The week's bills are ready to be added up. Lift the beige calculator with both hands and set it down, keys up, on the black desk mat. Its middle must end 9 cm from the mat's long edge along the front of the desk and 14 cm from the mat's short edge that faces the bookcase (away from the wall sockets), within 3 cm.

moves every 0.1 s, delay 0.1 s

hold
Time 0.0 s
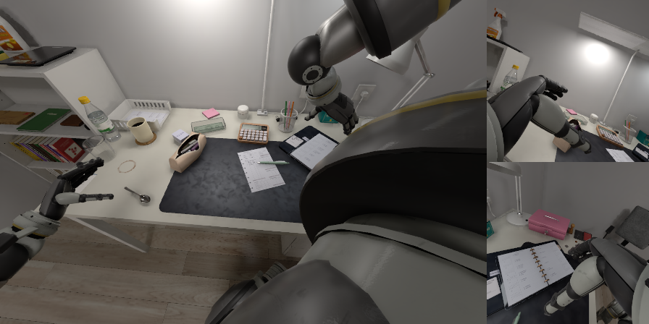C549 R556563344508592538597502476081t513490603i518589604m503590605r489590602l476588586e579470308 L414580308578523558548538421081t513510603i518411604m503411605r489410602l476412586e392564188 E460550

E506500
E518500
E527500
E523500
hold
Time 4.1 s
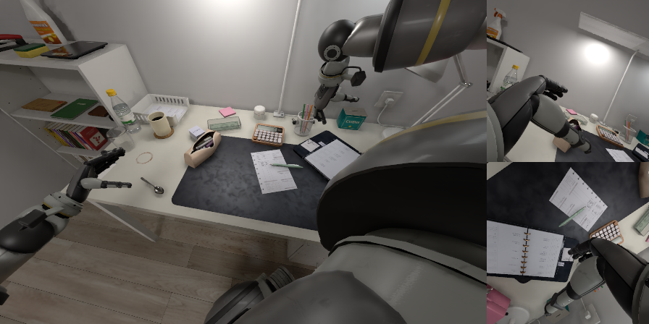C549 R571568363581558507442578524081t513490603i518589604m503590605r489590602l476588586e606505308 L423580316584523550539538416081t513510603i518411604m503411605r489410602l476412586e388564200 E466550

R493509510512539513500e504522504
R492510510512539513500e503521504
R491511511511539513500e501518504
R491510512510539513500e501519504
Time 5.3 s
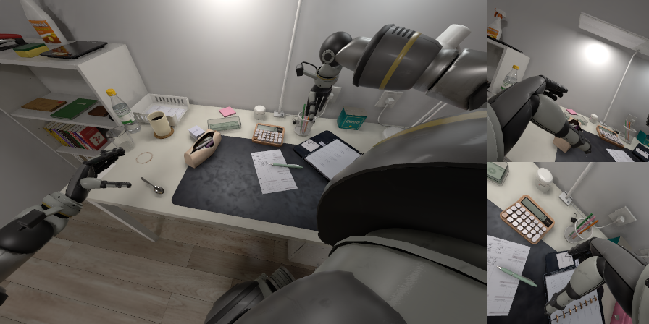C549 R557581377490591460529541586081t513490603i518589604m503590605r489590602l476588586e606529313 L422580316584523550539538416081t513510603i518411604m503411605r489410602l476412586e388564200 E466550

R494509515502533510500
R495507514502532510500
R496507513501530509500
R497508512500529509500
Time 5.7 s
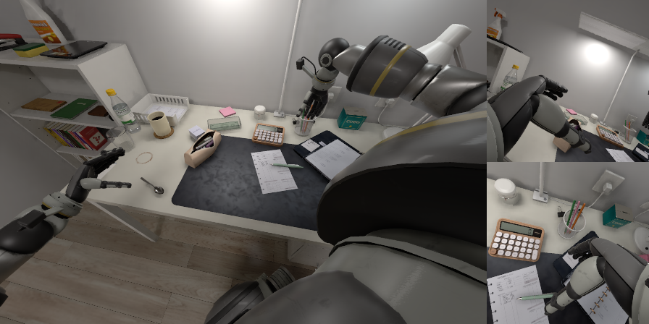C549 R554584384460588475561546565081t513490603i518589604m503590605r489590602l476588586e604536314 L423579316584523550539538416081t513510603i518411604m503411605r489410602l476412586e388564200 E466550

R496508512500528508500
R497507511500526507500e496508502
R498507509500524507500e496507502
R499507508500522506500e496509501
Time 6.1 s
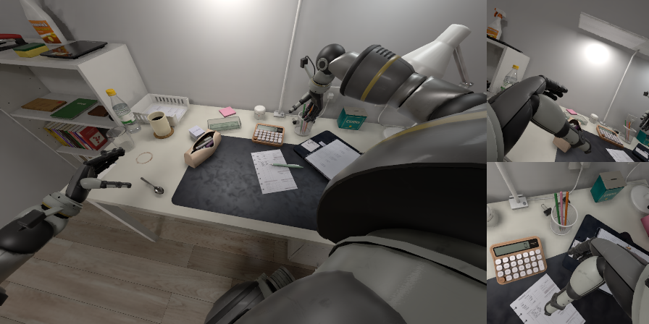C549 R552587389443582495576554536081t513490603i518589604m503590605r489590602l476588586e602542315 L423580316584523550539538416081t513510603i518411604m503411605r489410602l476412586e388564200 E466550

R499508508499520506500e495510502
R498506507499519505500
R499505506499517504500
R500504505499515504500
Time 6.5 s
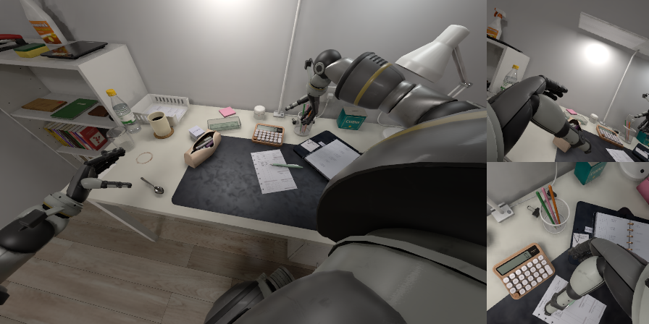C549 R551590393438577512578561512081t513490603i518589604m503590605r489590602l476588586e600546316 L422580316584523550539538416081t513510603i518411604m503411605r489410602l476412586e388565200 E466550

R500504504499513504500
R500504504499510503500
R499503503499508502500
R499502502499507502500
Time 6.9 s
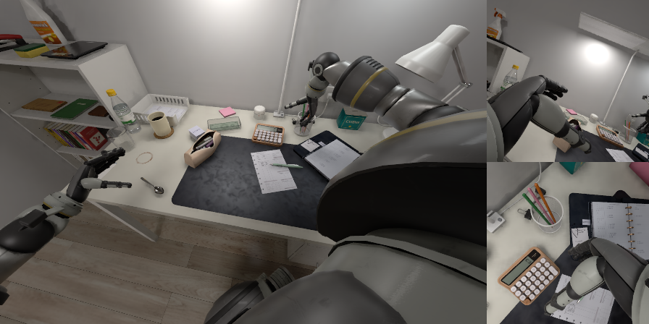C549 R551592395437574522576565497081t513490603i518589604m503590605r489590602l476588586e598549317 L422580316584523550539538416081t513510603i518411604m503411605r489410602l476412586e388565200 E466550

R500502501500505501500
hold
hold
hold
R499502503t500503501i500497501m500497500r500497500l500498501 L506502507496500498500t500497501i500503501m500503500r500504500l500502501
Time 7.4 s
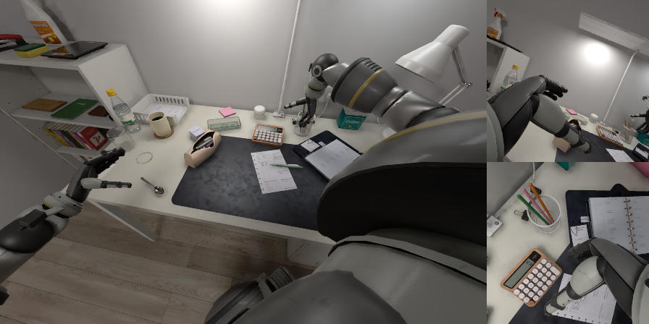C549 R550592396437574525575566492081t513490603i518589604m503590605r489590602l476588586e598550317 L422580316584523550539538416081t513510603i518411604m503411605r489410602l476412586e388565200 E466550

R499504505t500507501i500493501m500493500r500493500l500495503 L513504516491500495500t500496501i500505501m500505500r500505500l500503502
R499506507t500510501i500490501m500490500r500490500l500493504 L519506524488500493500t500495501m500505500r500505500
R499507508t500506500i500495500m500495500r500495500l500493503 L524507528485499492500t500495500i500504500m500505500r500504500
R499508508t500504500i500496500m500495500r500495500l500498501 L527507530484498492500t500492502i500503501m500502500l500503501
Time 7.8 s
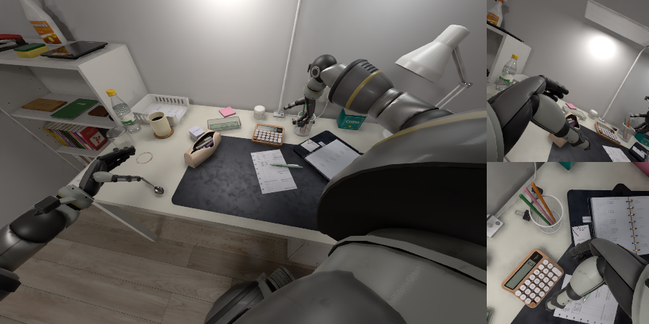C549 R550594398437574525575566492074t513496605i518582606m503583605r490583602l476584588e596552318 L427582322585523547541526413079t513507604i518416605m503415605r489415602l476415587e387563207 E466550

R498508508t500504500m500499500l500498501 L529508531484498492500t500499500i500501500r500501500l500501500
R499508508t500512501i500494501m500496500 L530509532484497492500m500501500r500501500l500502501
R499509508t500501500i500499500m500498500 L532509532484495492500t500502499
R499509507 L534510532485494492500l500501501
